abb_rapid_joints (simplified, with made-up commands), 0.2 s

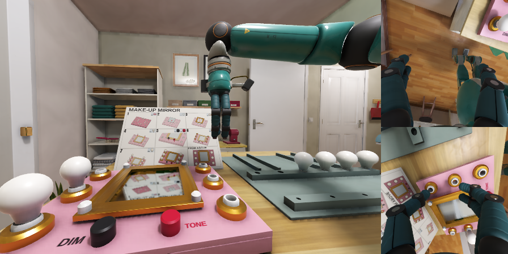R joints 105 73 -61 108 -78 99 88, 473 -211 158, 0 1 -100, -89 45 0, 55, tips 0 -37 146, 12 35 146, -12 36 146. L joints 27 120 21 127 -52 90 -40, 320 301 218, 0 0 -100, 0 -100 0, 126, tips 0 75 145, 12 -74 147, -12 -74 147. Torso joints 417. Base. Head -20 2. Camera 186 -31 178, 94 -34 -3, -34 -94 0
T_ROB_R: MoveAbsJ [105.0,72.6,-61.1,108.0,-77.7,99.4,88.1], v10, fine, tool0;
T_ROB_R: g_MoveTo 54.7;
T_ROB_R: Set_thumb [0.0,-36.6,145.5];
T_ROB_R: Set_index [11.5,34.9,146.4];
T_ROB_R: Set_middle [-11.5,35.5,146.3];
T_ROB_L: MoveAbsJ [27.1,120.5,21.2,127.4,-51.9,90.2,-40.1], v10, fine, tool0;
T_ROB_L: g_MoveTo 126.1;
T_ROB_L: Set_thumb [0.0,75.1,145.4];
T_ROB_L: Set_index [11.5,-74.1,146.5];
T_ROB_L: Set_middle [-11.5,-74.1,146.5];
Set_torso [416.6];
Set_base [0.0,0.0,0.0];
Set_head [-19.9,1.6];

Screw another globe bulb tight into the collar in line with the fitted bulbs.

T_ROB_R: MoveAbsJ [101.6,79.5,-59.2,108.9,-77.3,99.7,72.8], v300, fine, tool0;
T_ROB_R: g_MoveTo 55.3;
T_ROB_R: Set_thumb [0.0,-36.9,145.6];
T_ROB_R: Set_index [11.5,35.2,146.4];
T_ROB_R: Set_middle [-11.5,35.0,146.3];
T_ROB_L: MoveAbsJ [27.1,120.6,21.2,127.4,-51.9,90.1,-40.1], v10, fine, tool0;
Set_base [-0.1,-0.1,0.0];
